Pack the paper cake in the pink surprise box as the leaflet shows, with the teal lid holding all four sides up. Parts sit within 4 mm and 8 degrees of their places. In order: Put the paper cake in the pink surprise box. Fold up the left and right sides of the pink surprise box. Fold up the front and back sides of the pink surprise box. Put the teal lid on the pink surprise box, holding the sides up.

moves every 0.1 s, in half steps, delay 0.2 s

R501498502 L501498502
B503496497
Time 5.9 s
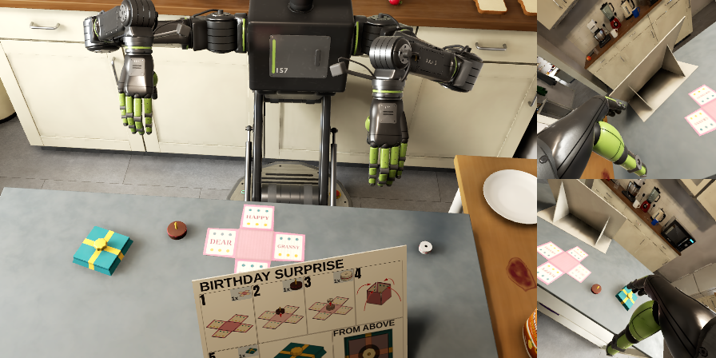C549 R435721497500600500497500400096t515488623i521606624m504606625r487607622l472604602e395718568 L558714453500600500504500600096t515512623i521394624m504394625r487393622l472396602e615704515

B509485488
B518471478
L489500497 B524461470
R485506493 B528456466
B527456466
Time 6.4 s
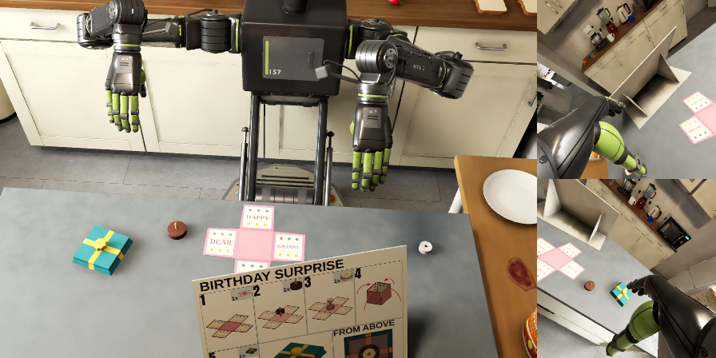C549 R424720497500600499492499400096t515488623i521606624m504606625r487607622l472604602e388718568 L546714448499600500508500600096t515512623i521394624m504394625r487393622l472396602e606704508

B523462472
B515475481
B506490491
R517490507
hold
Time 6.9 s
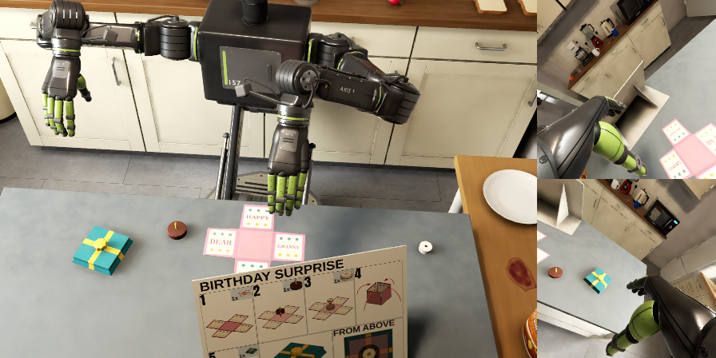C549 R392722496501600500482500402096t515488623i521606624m504606625r487607622l472604602e365718572 L508714435501600501518499598096t515512623i521394624m504394625r487393622l472396602e576704489

hold
hold
hold
hold
hold
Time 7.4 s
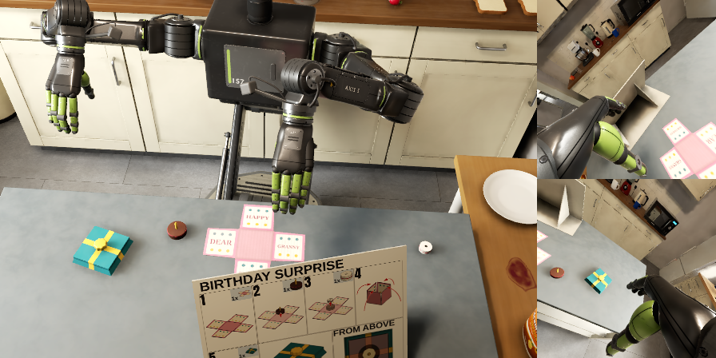C549 R394721497501600500482500402096t515488623i521606624m504606625r487607622l472604602e365718572 L511714436500600501518499598096t515512623i521394624m504394625r487393622l472396602e575704488

hold
hold
L512492489498498506500
L522482475496494513500
L539472460494490521500
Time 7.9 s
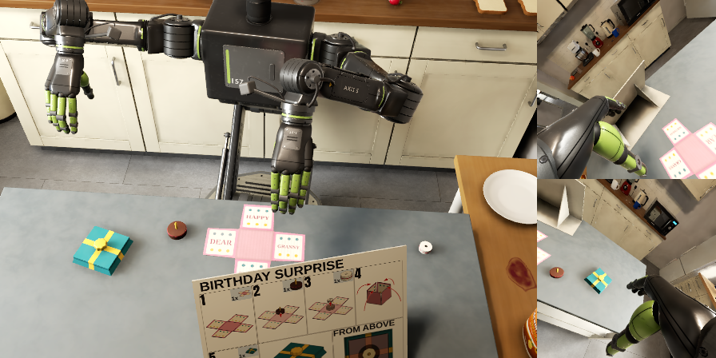C549 R394721497500600499482500402096t515488623i521606624m504606625r487607622l472604602e365718572 L511714436500600500518500598096t515512623i521394624m504394625r487393622l472396602e575704488

L551466449492488527500
L560462439491486531500
L563458435490484534500
L562458433487482536500
L562458433488482534500
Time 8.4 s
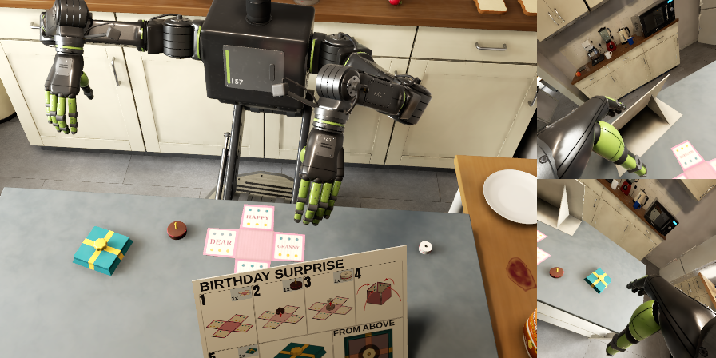C549 R394721497500600499482500402096t515488623i521606624m504606625r487607622l472604602e365718572 L521706422478597493506509599096t515512623i521394624m504394625r487393622l472396602e581706490

L562458433488484534500
L560458432488484534500
L559460434490484534500
L559460434490484534500
L551464440488484532500
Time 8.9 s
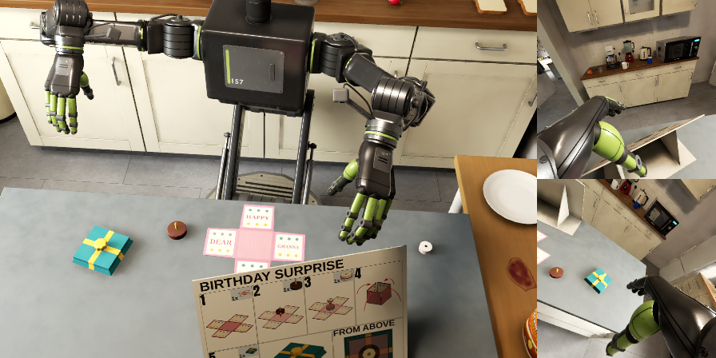C549 R394721497500600499482500402096t515488623i521606624m504606625r487607622l472604602e365718572 L536694403450584478487518598096t515512623i521394624m504394625r487393622l472396602e583708490

L544470451490486526500
L532476464492490520500
L521482477494492513500
L509490490
L504494499499498502500
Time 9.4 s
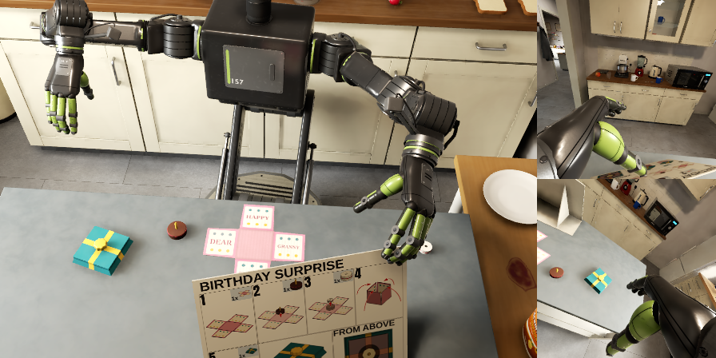C549 R394721497500600500482500402096t515488623i521606624m504606625r487607622l472604602e365718572 L547685388434567466472520594096t515512623i521394624m504394625r487393622l472396602e578705489

L501498502
hold
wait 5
L503496505
hold
hold
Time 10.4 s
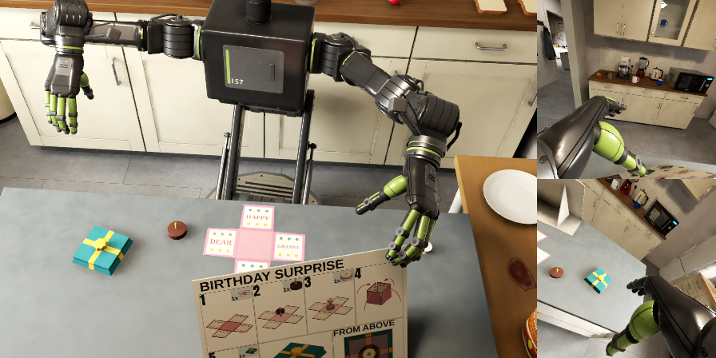C549 R394721497500600500482500402096t515488623i521606624m504606625r487607622l472604602e365718572 L548685387434566464470520593096t515512623i521394624m504394625r487393622l472396602e577704489

hold
Lt505497501i500497499m500499500
Lt534476501i501487494m500492499r500497499
Lt557446489i503478488m500478495r499488496l498496497
Lt552421469i505469477m500465486r497476488l494493495
Lt513413454i504475480m500469484r496473484l491487489
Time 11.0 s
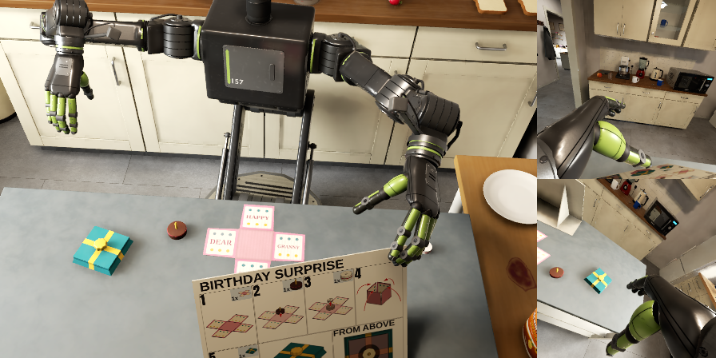C549 R394721497500600500482500402096t515488623i521606624m504606625r487607622l472604602e365718572 L548684388434566464470520593096t538499625i522386621m504388625r487391621l472395602e577704489

Lt484436463m500481487l491485486
Li501494494m500490491r498490492l494489489
Lt486488494i501497496m501493493r499492492
Lt493496498i501497496r499494493l498496496
L499502510499502498500l498495494
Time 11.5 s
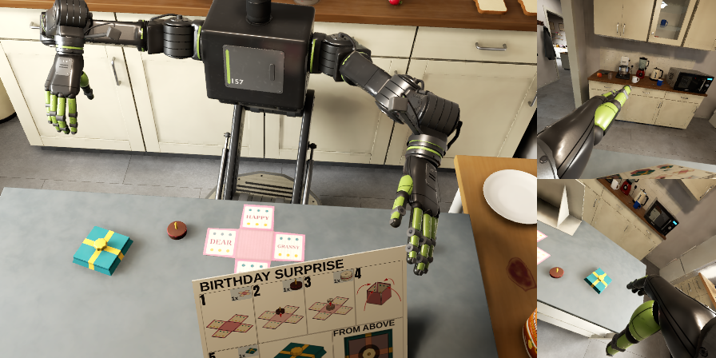C549 R394721497500600500482500402096t515488623i521606624m504606625r487607622l472604602e365718572 L548684388434566464470520593030t560399576i526358600m504350606r483360603l462382591e577704489

L496508526498508493500i500499499e533518508
R501498502 L494516546495514488500
L492526567495520482500
L488534582494526477500
L484536589493528475500
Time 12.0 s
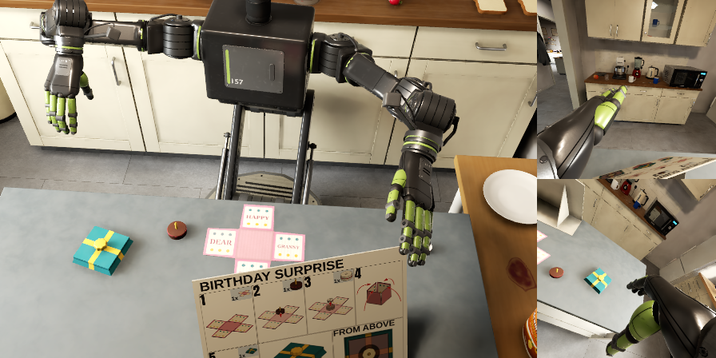C549 R394721497501600500482500402096t515488623i521606624m504606625r487607622l472604602e365718572 L546688394436570467478524595030t555396575i527356597m505347602r482355597l460379588e584708491

L481540592493530475500
L480540594493530475500e554528535
L481542592494530473500e548524535
L479548590494530473500e542522534
L477552585494530477500e540524535
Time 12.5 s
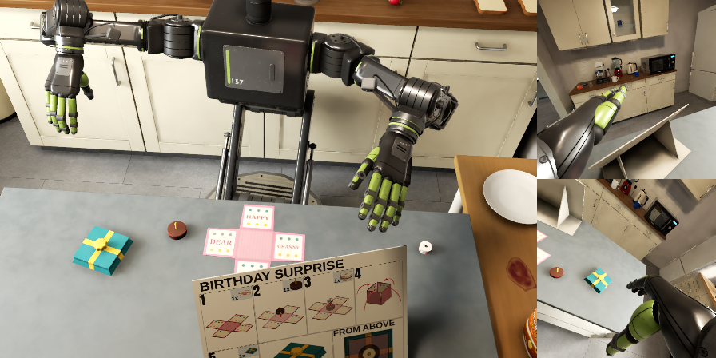C549 R394721497501600500482500402096t515488623i521606624m504606625r487607622l472604602e365718572 L542700418447582477508532594030t555396575i527356597m505347602r482355597l460379588e601719499

L474560580494530479500l501500500
L472568573492530479500
L472572567491528481500
L470578560492526485500l499500500
L468584551493526488500l499497496
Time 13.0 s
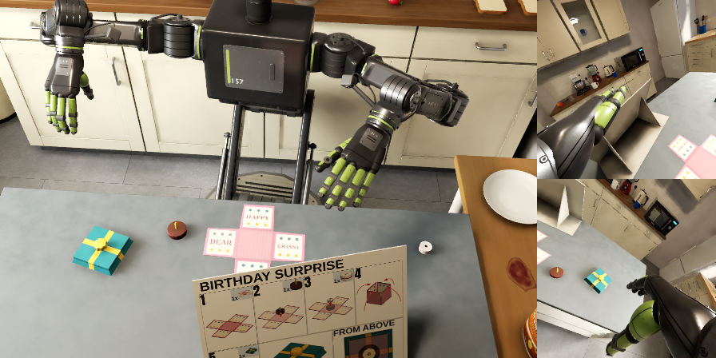C549 R394721497500600500482500402096t515488623i521606624m504606625r487607622l472604602e365718572 L536717439461590483539534585030t555396575i527356597m505347602r482355597l461380589e611725508

L468588543493524489500
L469592534494522492500
L468594530493520494500
L467594528493520494500e507520512
L467594528492522493500
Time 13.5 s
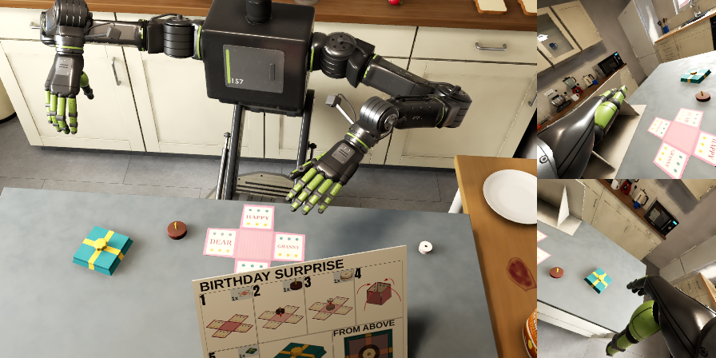C549 R394721497500600500482500402096t515488623i521606624m504606625r487607622l472604602e365718572 L527741451466593484560534572030t555396575i527356597m505347602r482355597l461379588e617733515

L467594528492522493500
L467596528493520494500
L467594528493520496500
L469590526493520496500
L472582525493518494500
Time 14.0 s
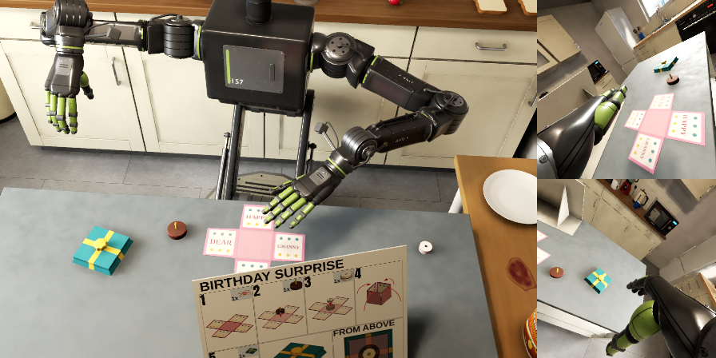C549 R394721497500600499482500402096t515488623i521606624m504606625r487607622l472604602e365718572 L518767458469594484575535557030t555396575i527356597m505347602r482355597l461379588e617740517

L477566520495514496500
L483546516497510497500
L491526508
L497510503498502499500
hold
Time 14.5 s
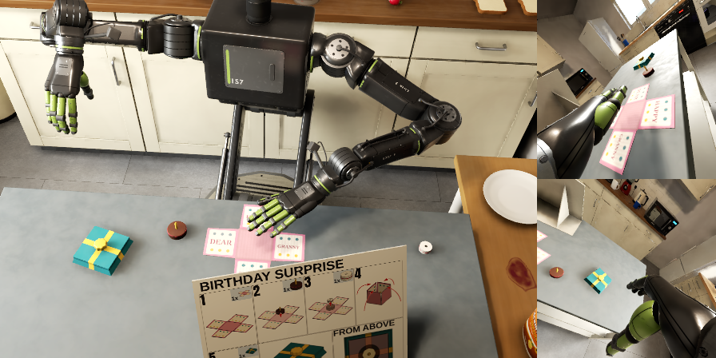C549 R394721497500600499482500402096t515488623i521606624m504606625r487607622l472604602e365718572 L512785463470594484583534545030t555396575i527356597m505347602r482355597l461379588e614748516

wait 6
L502498501
hold
hold
hold
L501512502
L503528503
L507544504
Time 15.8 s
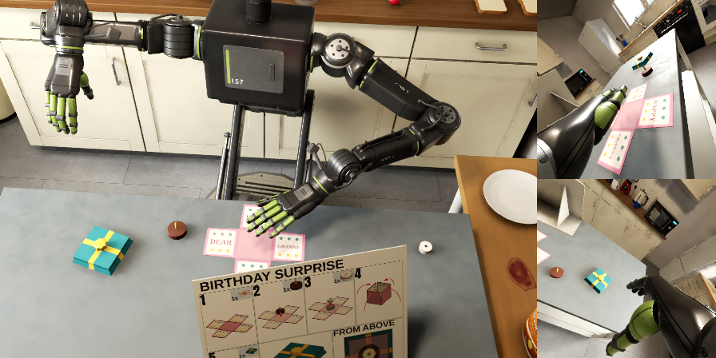C549 R394721497500600499482500402096t515488623i521606624m504606625r487607622l472604602e365718572 L512786463470594484583534544030t555396575i527356597m505347602r482355597l461379588e614748516

L507550504
L505550506
L503542505e498508501
L501532502
L502524501
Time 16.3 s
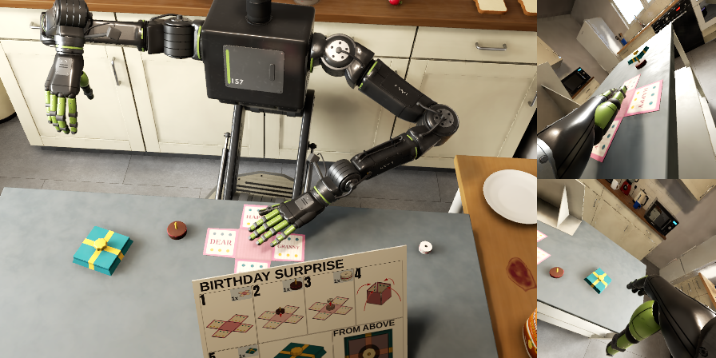C549 R394721497500600499482500402096t515488623i521606624m504606625r487607622l472604602e365718572 L513797464470594484583534545030t555396575i527356597m505347602r482355597l461379588e614752517

L502514501
Ll500501500
hold
hold
L499500502l499496495
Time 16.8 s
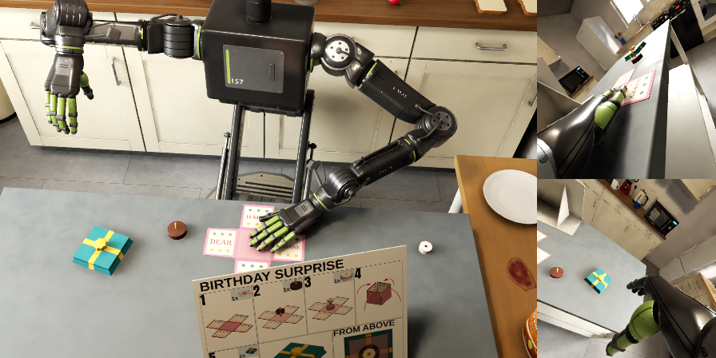C549 R394721497500600499482500402096t515488623i521606624m504606625r487607622l472604602e365718572 L513802464470594483583534545030t555396575i527356597m505347602r482355597l461379588e614753517

L501506502
L502510501
L502512501
L501512502i500499499m499501501r500501501
L500498500500500500500m499501501
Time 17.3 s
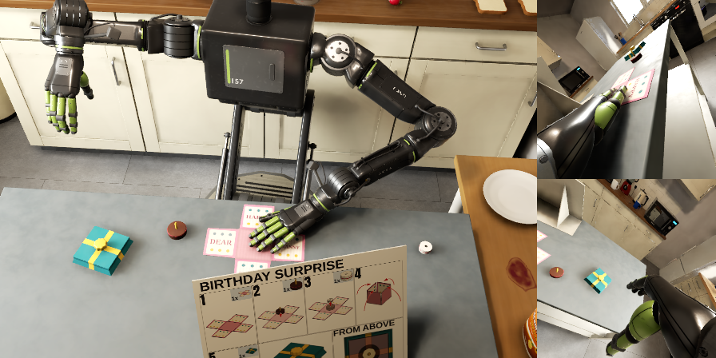C549 R394721497500600499482500402096t515488623i521606624m504606625r487607622l472604602e365718572 L513803464470594483583535544031t555396575i527356596m505345601r482355597l461380588e613754517

L500496500
Lm500503503r500501502
Lm500502502r500500501
hold
Lm500502502
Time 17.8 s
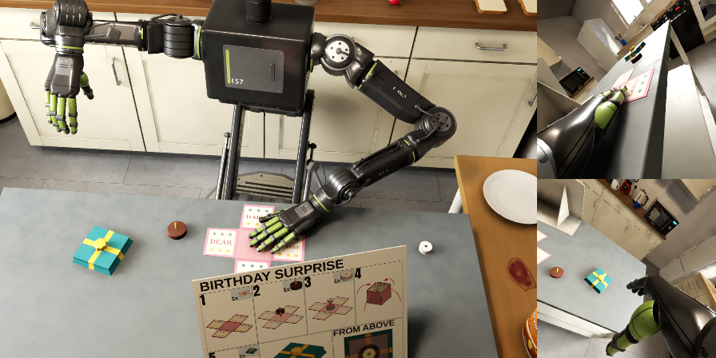C549 R394721497500600499482500402096t515488623i521606624m504606625r487607622l472604602e365718572 L513804464469593483582536544031t555396575i527355595m504346601r482355597l461379588e613754518

L502500501502500499500r500499499
L502502501503498497500m500502503
L502506501503498497500r500499499
L496506505503494497500i500501501r500501501
L489506507503486497500r500503503
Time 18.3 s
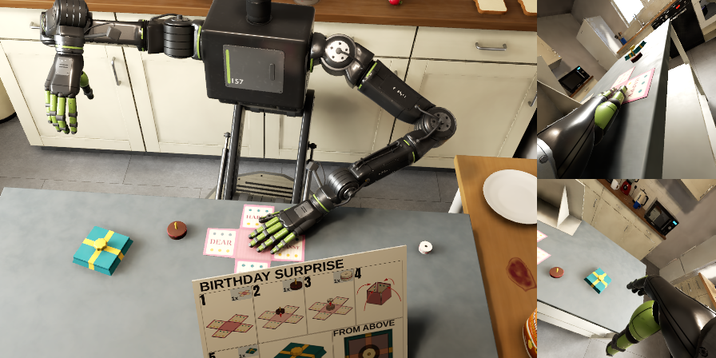C549 R394721497500600499482500402096t515488623i521606624m504606625r487607622l472604602e365718572 L513804464470594483582535545032t555396575i527355595m505345600r482354596l461379588e613754517

L484506510503480497500i500501501
L482506511503478497500r501502501l499498497
L479506513503478497500i500502501l499498496
L479506513503478497500i500502502m500504505l500498496
L479506513503476497500i500503503r501502502l500498495
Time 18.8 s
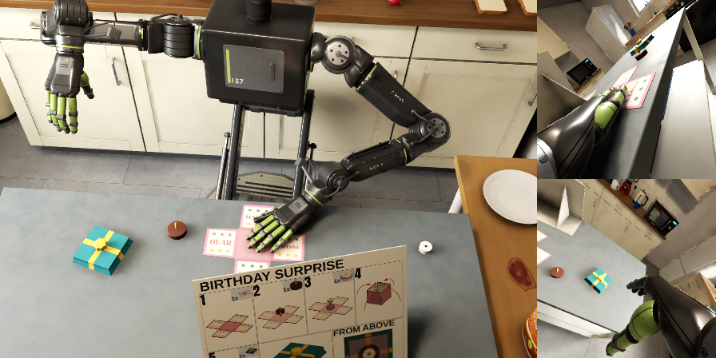C549 R394721497500600499482499402096t515488623i521606624m504606625r487607622l472604602e365718572 L510804466472594480575534556032t555396575i527355595m504345600r482355596l460379588e611760519

L479506513503476497500m500505506l501500500
L479506513503478497500m500506506r501503504l500500499
L480508511503478497500i501503503r501501502
L482508511503480497500i501503504r501502503
L484506510504482495500i501502503
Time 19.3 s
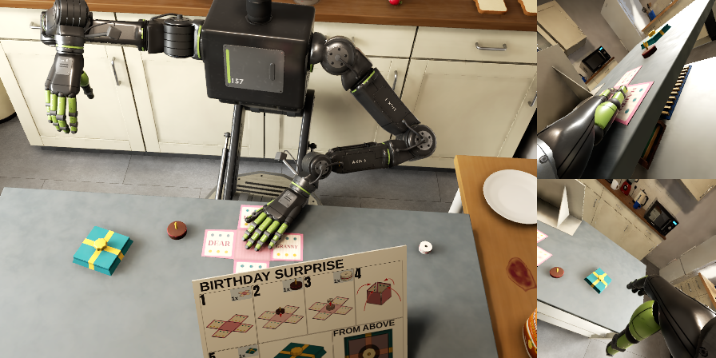C549 R394721497500600499482499402096t515488623i521606624m504606625r487607622l472604602e365718572 L504804469477594474562535570030t555396575i526357596m504346601r482356597l460378586e605772521

L489506507506488495500r500501502
Li501502502
hold
L499508502m502504505r501500500
hold
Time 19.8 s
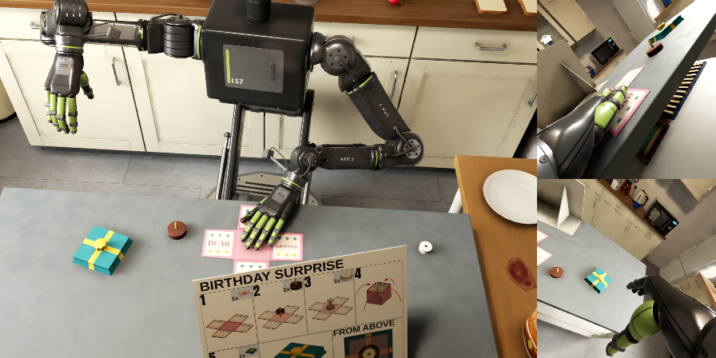C549 R394721497500600499482499402096t515488623i521606624m504606625r487607622l472604602e365718572 L501804470480594471553535577030t555396575i526357597m503347602r482355598l460377585e598779521

L497498497507502496500
L491484487511500493500m502505505
L483464472516500490500r500501501
L479442460521500487500i500499500r499500500
L475424453524500484500i500498498m500499500
L471414450524500484500m499497497
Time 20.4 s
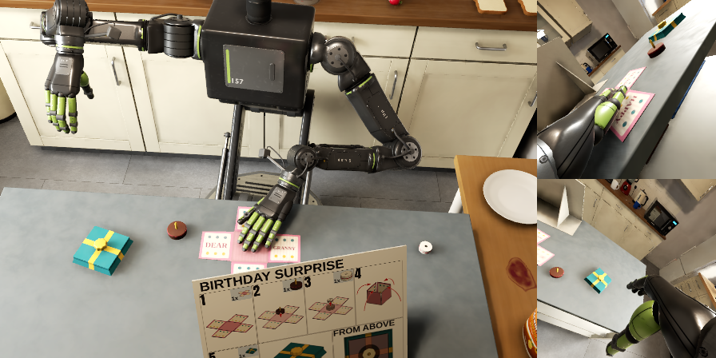C549 R394721497500600499482500402096t515488623i521606624m504606625r487607622l472604602e365718572 L500800468484596477555528579027t555396575i527359599m505350605r483355598l460377585e594778515

L472416454521502485500m499497496
L477424460519502487500i499501500
L482440470516500490500i499501500
L487458479511500493500i500497496
L495476488506500495500
